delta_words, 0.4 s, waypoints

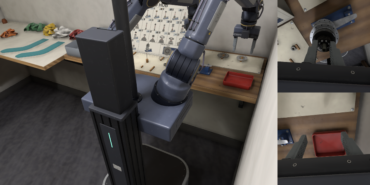R 488 521 1030, 0 100 0, 86 0 -51, 72. L 251 499 1113, 0 100 0, 49 0 -87, 24. Base. Camera 1501, -5 58 81, 100 9 0

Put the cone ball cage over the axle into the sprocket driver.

R right 0 L right 1 up 1 near 1 close 4 B500500500
